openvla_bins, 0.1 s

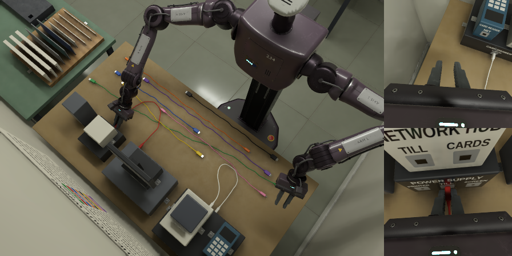R -380 -17 1553, -40 73 55, -77 -59 24, 11. L 355 299 1221, -27 82 50, -91 -39 16, 23. Base. Camera 1475, -1 -36 -93

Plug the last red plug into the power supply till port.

128 128 127 127 128 129 53 128 128 128 128 128 128 53 128 128 128
